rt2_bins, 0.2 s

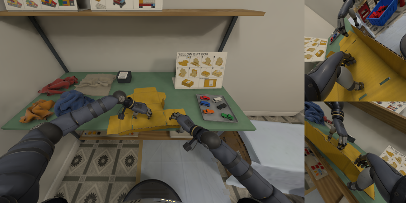R 458 -134 36, 39 28 -88, 78 41 47, 64, tips 15 7 125, 21 87 126, 4 87 125, -12 87 122, -28 89 109. L 523 65 17, 11 -1 -99, -2 100 -1, 71, tips 15 -2 124, 20 -86 125, 4 -89 125, -12 -90 122, -27 -90 109. Base. Head 0 46. Camera 125 0 576, 70 0 -71, 0 -100 0

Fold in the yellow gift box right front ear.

0 128 128 128 128 128 128 84 128 128 128 128 128 128 128 128 128 128 128 128 128 128 128 128 128 128 128 128 128 73 128 128 128 128 128 128 128 128 128 128 128 128 128 128 128 128 128 128 128 128
